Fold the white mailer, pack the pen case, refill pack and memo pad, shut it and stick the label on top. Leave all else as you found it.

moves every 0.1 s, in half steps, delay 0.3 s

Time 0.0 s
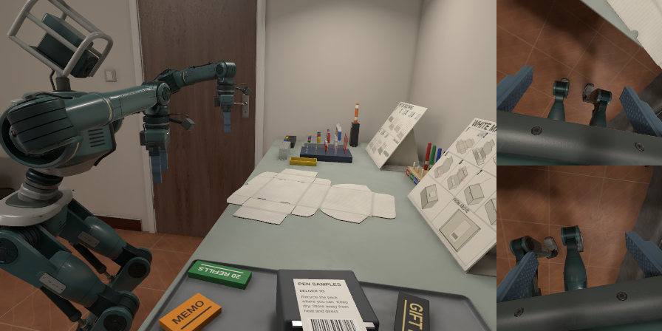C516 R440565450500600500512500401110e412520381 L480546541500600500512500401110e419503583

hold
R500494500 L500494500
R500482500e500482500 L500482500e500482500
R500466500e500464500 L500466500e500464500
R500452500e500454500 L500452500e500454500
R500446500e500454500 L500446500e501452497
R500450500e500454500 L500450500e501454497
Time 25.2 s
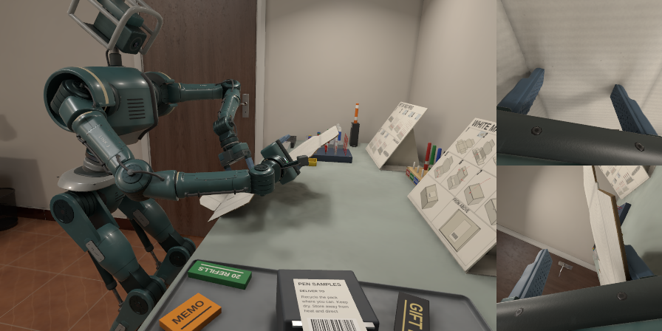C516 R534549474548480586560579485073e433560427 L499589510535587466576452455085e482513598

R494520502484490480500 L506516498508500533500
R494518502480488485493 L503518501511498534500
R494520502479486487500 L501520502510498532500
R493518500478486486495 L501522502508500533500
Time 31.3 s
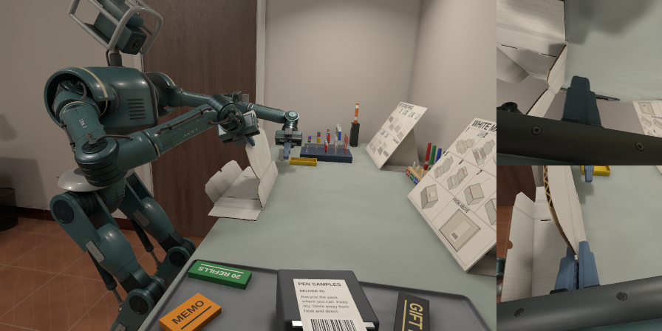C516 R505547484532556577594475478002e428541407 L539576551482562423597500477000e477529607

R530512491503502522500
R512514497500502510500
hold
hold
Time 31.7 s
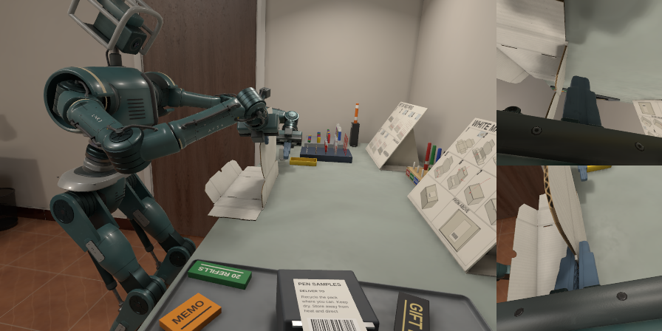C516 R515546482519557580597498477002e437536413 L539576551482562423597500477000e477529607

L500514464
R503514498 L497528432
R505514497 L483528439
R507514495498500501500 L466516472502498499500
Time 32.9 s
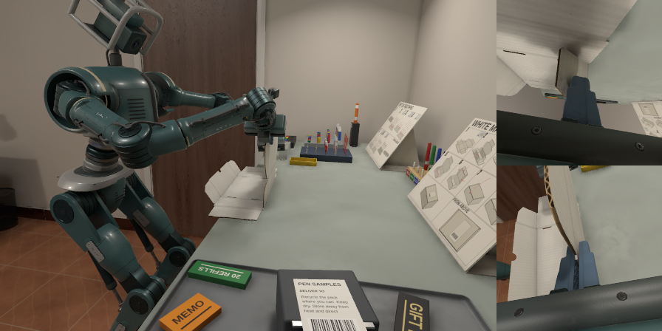C516 R516546482518557580598499479002e438536415 L522581539498566425599490489000e466527625

L499500457524486474500
L507502461525488476500
Re496504498 L516502463526490475500e534504450
Re497504499 L523500463525490473500e527554455
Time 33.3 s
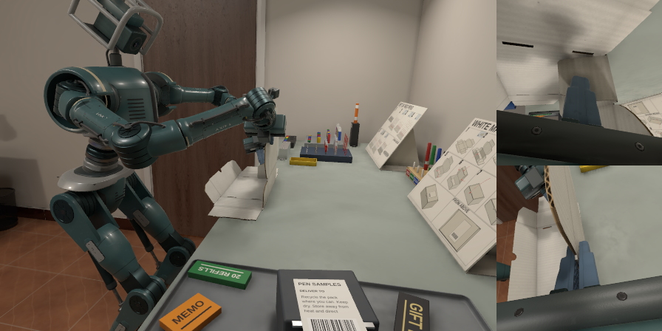C516 R516546482519557580597499478002e438536414 L516581527524575439595469500000e469516622

L519500475516492481500e514560471
L510498493e501532494
L493470505e492512510
L477442509e488504518
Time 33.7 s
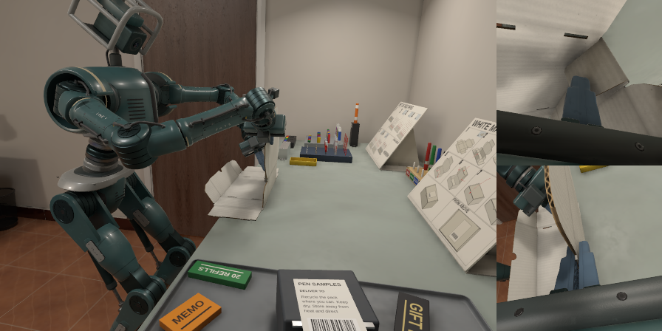C516 R516546482519557580597499477002e438536414 L519581519543579455588452499000e475523613

L462444519509504503500
L455466530520512508500
L453484537525516512500
L449494542529518514500
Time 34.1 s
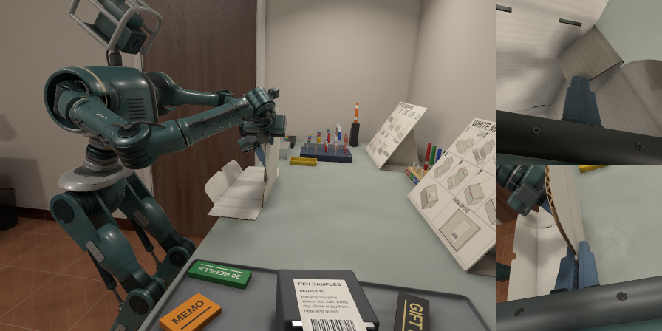C516 R517546482519557580597499477002e438536414 L516573520544579457587451499000e473523616

L447498543529520514500
L449498542529520514500
L450498544532518515500
L449500542531518513500
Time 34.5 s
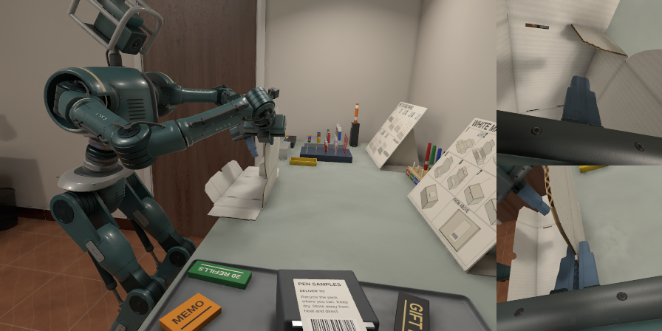C516 R517546482519557580597499477002e438536414 L505569529532589469590460480000e471518619

Re497504499 L442512550525516512500e490486514
L431528559521512510500
L429540563517508508500
L437548557515506507510
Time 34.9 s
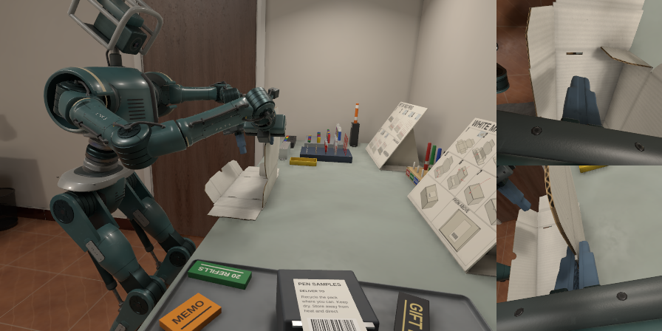C516 R517546482519557580597499477002e438536414 L494569538520597485589476461000e470515621

L466564538511504505500
L496576519504502502525
L521554513
L530516516500500500524
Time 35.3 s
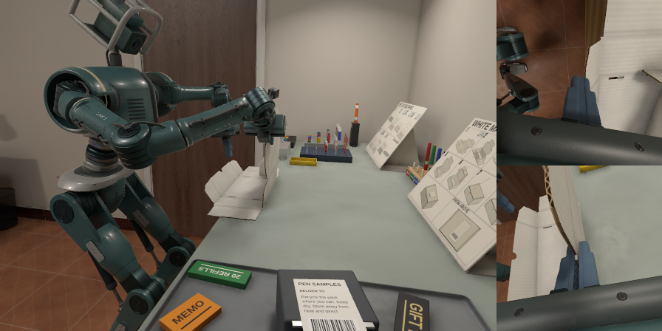C516 R516546482519557580597499477002e438536414 L481576549515599495587485454000e466516626

L532492512499498498500
L533488506498494497525
L527484494498490494500e507486495
L522482483497488492517
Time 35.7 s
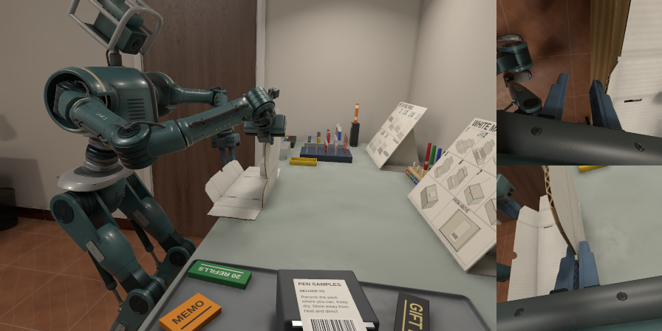C516 R517546482520557579597499476002e438536414 L484586554514599496587486452038e463520629

L517480464496486491500
L511482449493486490500
L501484434494488492500
L490488429495492493490
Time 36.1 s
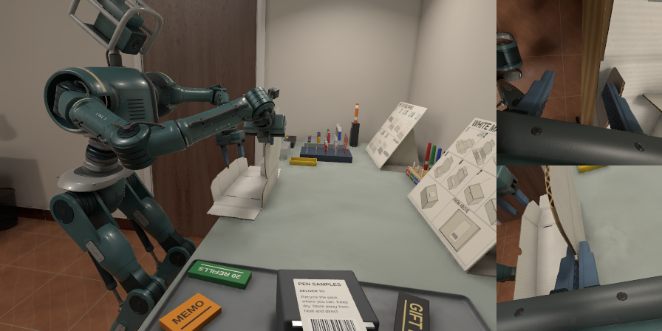C516 R517546482520557580597499477002e438536414 L489582552519598496589481460066e466518626

L488496436498494497500
L490502446497494499477
L498508455497492499500
L506512459497490499474
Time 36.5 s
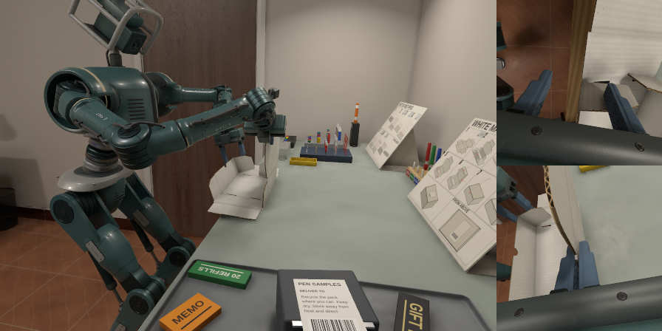C516 R516546482519557580597499478002e438536414 L488580538525597494591475468058e474519614

L508514463497490502500e511544466
L510512464496492501500e503570469
L507510478497494499500e499552481
Le499520491
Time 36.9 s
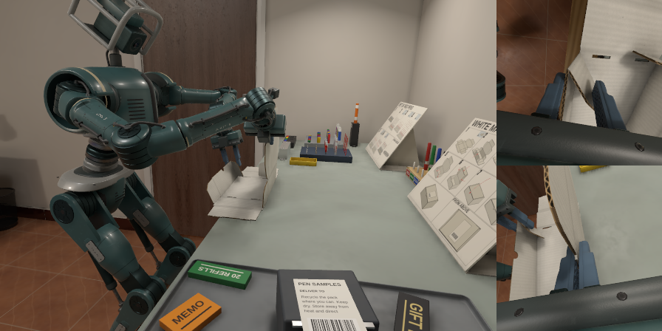C516 R516546482519557580597499478002e438536414 L489581529526597495593474474027e479524606

L503500498500500500500
L502496499500502500507
L495468503502506503500
L485436513503512508500
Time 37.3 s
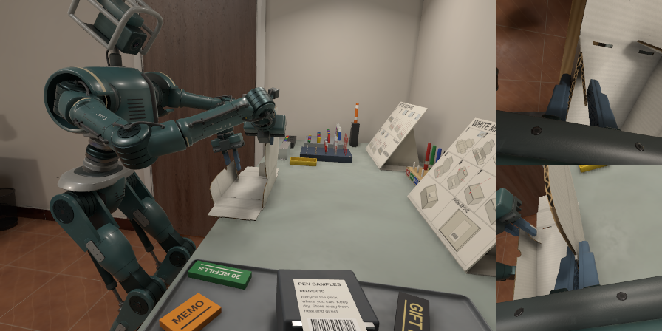C516 R516546482519557580597499477002e438536414 L489583525525597494594474478022e478531603

L487442533492512510500
L492468556480510509496
L498494572470508509500
L501504577462506509494
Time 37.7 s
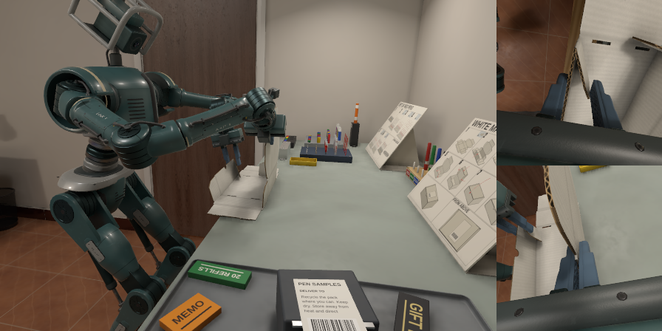C516 R517546482519557580597499477002e438536414 L488576526523597494594477474030e479528604

L502508581460506508500
L502512581463506506500
L513530579471500496500
L525554575477492484500
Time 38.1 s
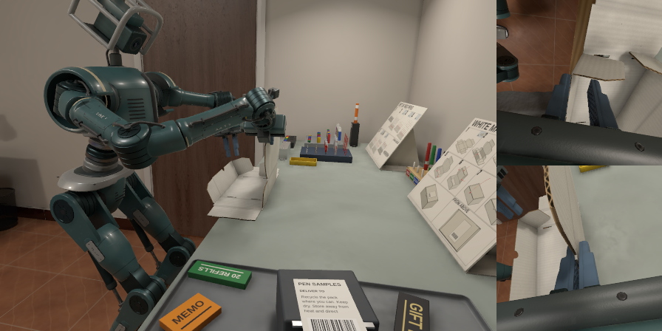C516 R517546482519557580597499477002e438536414 L487572542514594469593477473023e456526635

L528574573484486477500
L530580569486484473500
L531582559487486475500
L533580545490488478500
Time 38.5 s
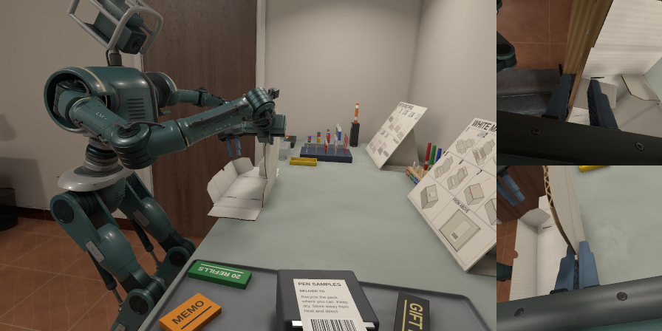C516 R516546482519557580597499477002e438536414 L490581559521585451592466480023e435520647

L534574508495492486500
L534568472
L525544469
L511516488
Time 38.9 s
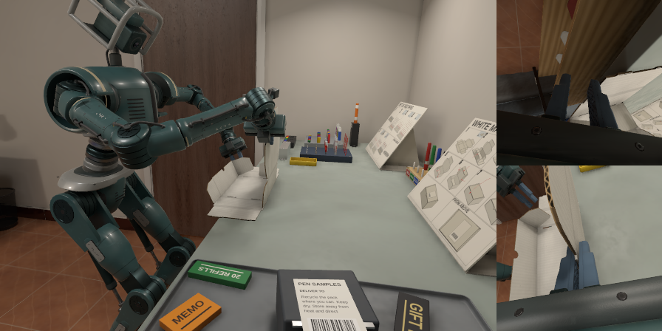C516 R516546482519557580597499477002e438536414 L496598571539576448586450492023e433522648

hold
hold
L503464505498500501500
L506428508499502503507
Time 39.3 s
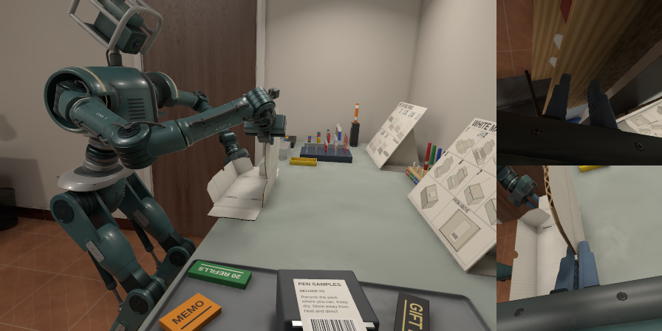C516 R516546482519557580597499477002e438536414 L500606566541575448585449492023e438527646

L502412503499502506500
L497418492498502508524
L492422481498500511500
L488428472498498511526
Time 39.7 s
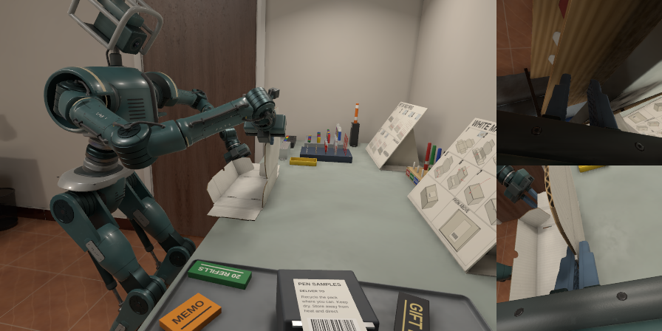C516 R517546482520557579597499476002e438536414 L500596567539576447586450492028e434522647

R497514502499496503500 L488438462504498509500
L487450453513498508526
L489460445517496508500e559512477
L490468444519496506526e571512466
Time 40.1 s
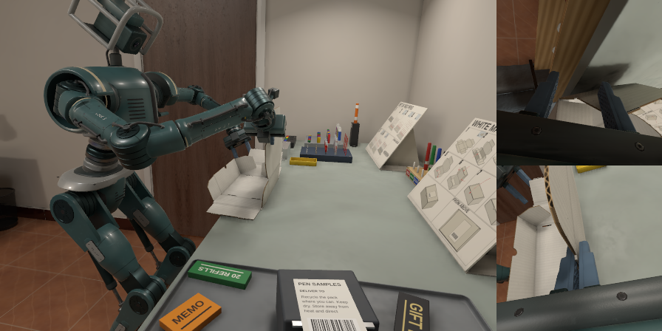C516 R517546482520557579597499476002e438536414 L498580563534578447590456493060e434519648

L493476440521496503500e582518454
L494488434526496502521
L498498433529498500500
L499504438532500493500
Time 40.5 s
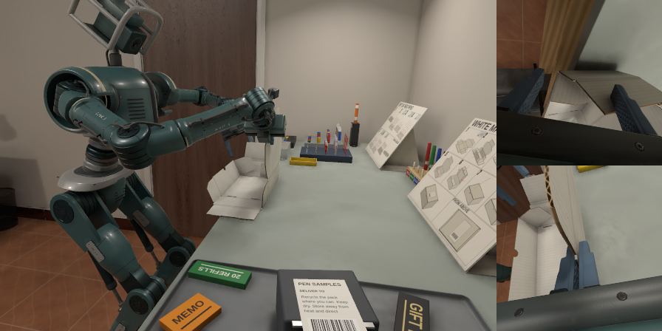C516 R517546482521557579597499475002e437536414 L496571552532585458592461491093e448523641

L499510450533500487500
L501514458531500486500
L497520456522500490500
L493522454509500496490
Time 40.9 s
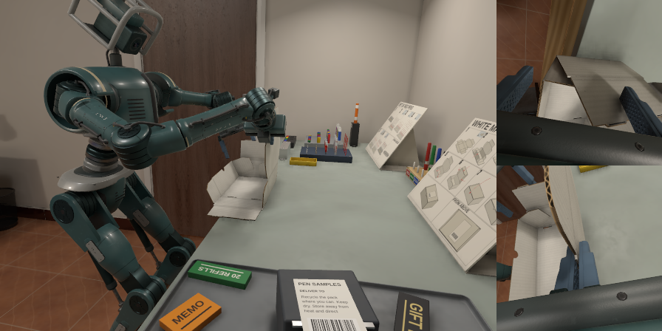C516 R517546482519557580597499477002e438536414 L495570539535591478591461484110e468527622

L496516469
L504506485500502500481
L507502493
L508500494499502503488
